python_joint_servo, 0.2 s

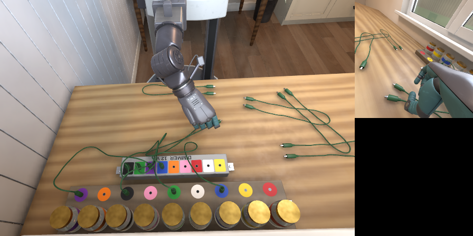R joints -5 79 43 37 -58 -43, 609 171 44, -15 21 -97, 78 63 2, 7, tips 17 29 104, 18 66 105, 6 36 87, -8 31 78, -19 32 71. Torso joints 609. Base. Camera 964 145 582, -55 -11 -83, -13 99 -5
arm.servo_j([-0.092, 1.385, 0.043, 0.647, -1.008, -0.747])
arm.gripper.move(0.007)
arm.move_thumb(0.017, 0.029, 0.104)
arm.move_index(0.018, 0.066, 0.105)
arm.move_middle(0.006, 0.036, 0.087)
arm.move_ring(-0.008, 0.031, 0.078)
arm.move_little(-0.019, 0.032, 0.071)
torso.move(0.609)
base.move(0.000, 0.000, 0.000)

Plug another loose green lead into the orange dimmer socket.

arm.servo_j([-0.081, 1.369, 0.041, 0.665, -1.023, -0.732])
arm.move_ring(-0.008, 0.032, 0.078)
arm.move_little(-0.018, 0.032, 0.071)
